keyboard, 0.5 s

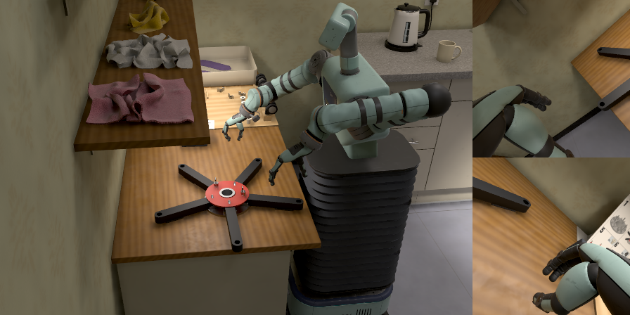R -11 1033 1777, 2 100 -2, -99 2 12, 26, tips 13 20 104, 20 59 105, 5 59 105. L 146 812 1176, 0 100 0, 96 0 28, 81, tips 13 10 103, 18 -89 104, 3 -90 105. Base. Camera 1123, 0 54 84, 100 0 0

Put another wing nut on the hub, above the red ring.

R> a15 w136 e12 L> w1
